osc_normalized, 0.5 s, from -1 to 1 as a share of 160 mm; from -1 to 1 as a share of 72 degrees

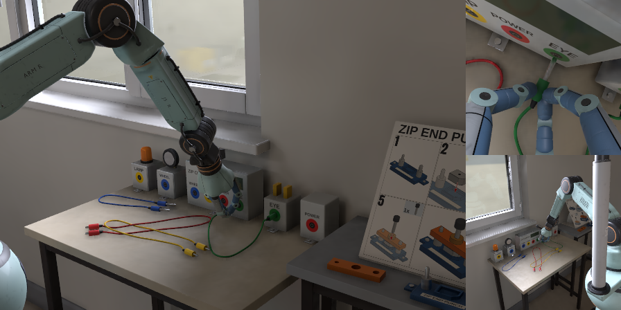R 627 -52 46, 43 9 -90, 5 -100 -8, 5, tips 0 -17 145, 4 5 145, -6 6 142. Base. Camera -389 -1087 653, 68 67 -30, 70 -72 -3

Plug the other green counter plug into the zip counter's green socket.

[0.154, 0.018, 0.001, 0.000, 0.000, 0.000, 0.80, 0.000, 0.000, 0.000, 0.000, 0.000, 0.000, 0.000, 0.000, 0.000, 0.000, 0.000, 0.000]
